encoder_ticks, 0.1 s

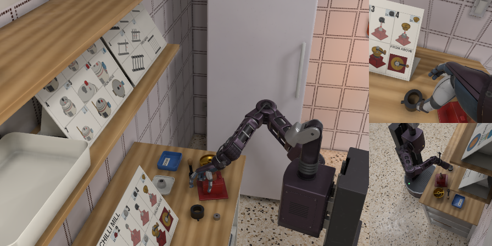R joints 111 40 -112 127 52 -49 112, 462 6 120, -2 48 -88, 100 6 1, 64, tips 12 0 104, 20 77 106, 5 78 105, -8 34 55, -18 33 50. Torso joints 598. Base. Camera -122 1212 1281, 40 -74 -53, -89 -46 -3
3306,2504,773,3498,2645,1492,3326,64,12,0,104,20,77,106,5,78,105,-8,34,55,-18,33,50,598,0,0,2048

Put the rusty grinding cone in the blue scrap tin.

3393,2584,757,3506,2770,1516,3202,65,12,0,104,20,78,106,5,78,105,-9,34,55,-18,33,49,598,0,0,2048
